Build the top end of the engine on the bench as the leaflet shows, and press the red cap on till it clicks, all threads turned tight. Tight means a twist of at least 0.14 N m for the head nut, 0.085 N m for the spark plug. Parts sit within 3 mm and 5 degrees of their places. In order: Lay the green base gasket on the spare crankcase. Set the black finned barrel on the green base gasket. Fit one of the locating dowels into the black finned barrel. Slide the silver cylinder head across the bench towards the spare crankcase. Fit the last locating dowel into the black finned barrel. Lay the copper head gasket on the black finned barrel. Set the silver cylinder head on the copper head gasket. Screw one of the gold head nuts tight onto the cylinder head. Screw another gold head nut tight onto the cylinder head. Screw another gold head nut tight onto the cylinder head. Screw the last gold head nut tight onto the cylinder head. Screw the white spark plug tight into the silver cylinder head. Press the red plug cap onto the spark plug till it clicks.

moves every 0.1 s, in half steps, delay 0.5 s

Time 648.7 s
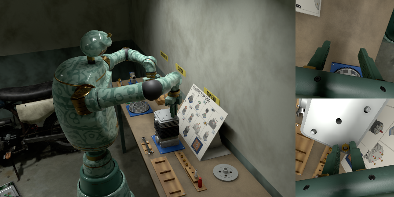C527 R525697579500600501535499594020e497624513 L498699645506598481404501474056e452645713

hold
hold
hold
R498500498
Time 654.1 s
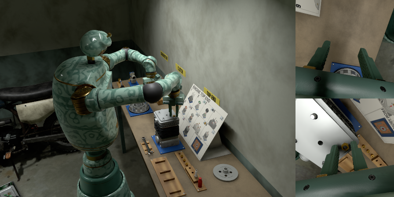C527 R525698578500600500599500486024e497628512 L498699645506598481404501474056e452645713

R498498500500382500500
R498498500500382500500
R498500500500390500500
R500500498500432500500
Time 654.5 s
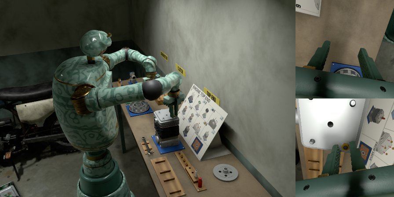C527 R525698578500600500564500577020e497624513 L498699645506598481404501474056e452645713

hold
hold
hold
R498498500500550500480
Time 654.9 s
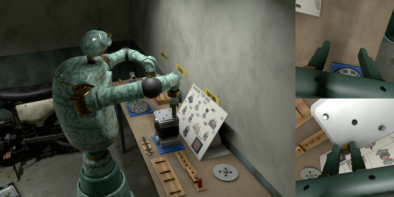C527 R525698578500600500491500600020e496623514 L498699645506598481404501474056e452645713

R498498500500600500487e504514497
R500500498500618500500
R499500496500618500500
R499500496500618500495
